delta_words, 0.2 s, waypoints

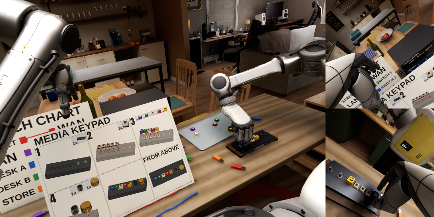R 247 467 610, 0 100 0, 38 0 -92, 11, tips 15 32 134, 17 71 135, 6 47 80, -11 43 71. L -277 183 475, 0 100 0, 35 0 -94, 104, tips 9 10 133, 25 -112 135, 7 -113 135, -11 -113 131. Base. Camera 516, -5 43 90, 99 13 0

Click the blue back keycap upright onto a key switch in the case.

R down 4 tipaway 0 close 6t501505500i500497500m500499499r500500499 L right 0 tipaway 0 B500500500
